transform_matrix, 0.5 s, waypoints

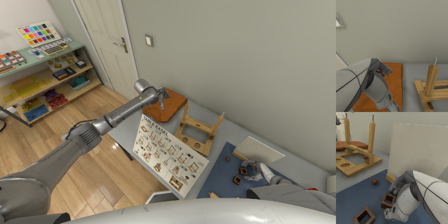R 258 -479 43, 15 40 -91, 94 -35 0, 48, tips 13 19 134, 25 83 136, 7 83 136, -11 44 71. L 692 -57 214, -19 -36 -91, -95 30 8, 104, tips 9 10 133, 25 -112 135, 6 -113 135, -11 -113 131. Base. Camera 129 -11 824, 62 -6 -78, -11 -99 0
right matrix: 0.322 0.935 0.149 0.258 0.847 -0.354 0.397 -0.479 0.424 -0.002 -0.906 0.043; gripper: 0.048; thumb: 0.013 0.019 0.134; index: 0.025 0.083 0.136; middle: 0.007 0.083 0.136; ring: -0.011 0.044 0.071
left matrix: -0.246 -0.951 -0.189 0.692 -0.881 0.301 -0.365 -0.057 0.404 0.077 -0.912 0.214; gripper: 0.104; thumb: 0.009 0.010 0.133; index: 0.025 -0.112 0.135; middle: 0.006 -0.113 0.135; ring: -0.011 -0.113 0.131
base: 0.000 0.000 0.000

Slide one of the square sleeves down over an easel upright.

right matrix: 0.323 0.935 0.145 0.259 0.850 -0.354 0.390 -0.475 0.416 -0.003 -0.909 0.033; gripper: 0.046; index: 0.025 0.081 0.136; middle: 0.007 0.080 0.135; ring: -0.011 0.043 0.070
left matrix: -0.248 -0.950 -0.192 0.692 -0.880 0.303 -0.365 -0.057 0.405 0.079 -0.911 0.214
